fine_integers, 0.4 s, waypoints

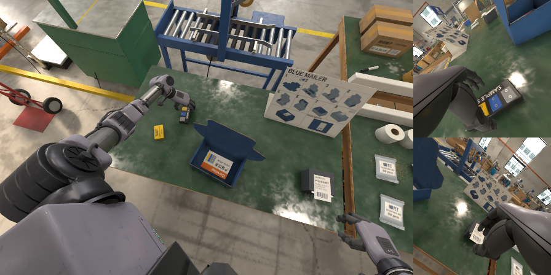R 469 -330 1093, 7 5 -100, 82 57 8, 28, tips 15 25 125, 22 69 125, 5 68 125, -13 69 121, -33 69 109. L 444 500 862, 1 -2 -100, -66 75 -2, 75, tips 15 -2 124, 25 -91 125, 5 -92 125, -15 -92 122, -37 -91 108. Base. Camera 198 41 1696, 25 27 -93, 73 -68 0
46944,-33012,109319,14316,27511,1156,2812,1514,2537,12474,2244,6884,12510,500,6813,12546,-1271,6855,12120,-3278,6950,10928,44373,50011,86160,-11039,29377,-382,7486,1492,-172,12430,2458,-9147,12506,500,-9170,12496,-1482,-9199,12153,-3727,-9082,10845,0,0,0

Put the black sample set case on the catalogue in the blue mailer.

46962,-33030,109349,14315,27515,1166,2828,1520,2535,12478,2235,6930,12502,500,6808,12549,-1274,6783,12116,-3269,6955,10926,44320,49976,83514,-11031,29363,-308,7514,1503,-125,12407,2492,-9125,12550,500,-9154,12494,-1516,-9179,12154,-3721,-9154,10848,-1,-6,0
